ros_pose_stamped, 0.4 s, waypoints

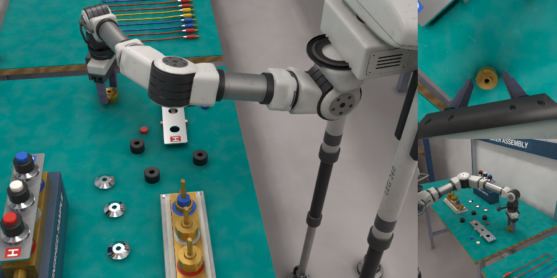R 712 -353 30, 0 0 -100, 45 89 0, 66. Base. Camera 747 893 959, -18 -72 -67, -97 25 0
pose: {position: {x: 0.7118, y: -0.3533, z: 0.0300}, orientation: {x: -0.234, y: -0.972, z: 0.000, w: 0.002}}
gripper: {position: 0.0656}
base: {forward: 0.0000, left: 0.0000, turn_left: 0.000}

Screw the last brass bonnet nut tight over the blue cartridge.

pose: {position: {x: 0.7116, y: -0.3538, z: 0.0200}, orientation: {x: -0.234, y: -0.972, z: 0.000, w: 0.002}}
base: {forward: -0.0001, left: 0.0002, turn_left: 0.000}
